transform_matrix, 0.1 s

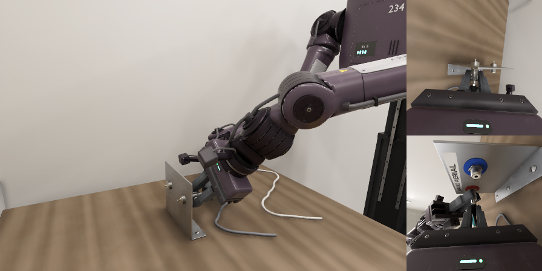R 641 41 875, 52 85 -12, 1 -14 -99, 9. L 678 52 876, 37 -56 -74, 7 -78 63, 17. Camera 861 511 1133, -38 -89 -25, -92 39 2
right matrix: 0.857 0.008 0.516 0.641 -0.509 -0.142 0.849 0.041 0.080 -0.990 -0.118 0.875; gripper: 0.009
left matrix: 0.925 0.069 0.373 0.678 0.285 -0.776 -0.563 0.052 0.250 0.627 -0.738 0.876; gripper: 0.017

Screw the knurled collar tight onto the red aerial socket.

right matrix: 0.856 0.008 0.518 0.642 -0.511 -0.143 0.847 0.040 0.081 -0.990 -0.118 0.875; gripper: 0.000
left matrix: 0.934 0.074 0.350 0.678 0.204 -0.913 -0.353 0.050 0.293 0.401 -0.868 0.877; gripper: 0.010
